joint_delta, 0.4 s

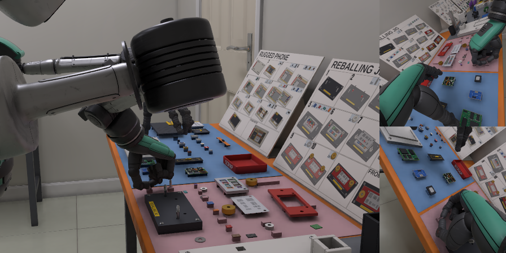R joints 123 8 -105 117 55 -69 91, 419 147 7, 3 2 -100, 87 50 4, 0, tips 18 37 106, 19 53 108, 6 44 71, -10 40 63, -21 39 57. L joints 113 97 -90 111 132 -60 -44, 478 321 89, 0 -30 -96, -63 75 -23, 96, tips 15 12 123, 21 -106 124, 4 -106 125, -13 -107 122, -28 -104 102. Torso joints 98. Base. Camera 276 -734 335, 24 95 -21, 97 -25 0

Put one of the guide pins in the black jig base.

R524506516503532499488500t501502499i500498499m500500498r500501498l500501499 L501501501501500499501500 B500500500
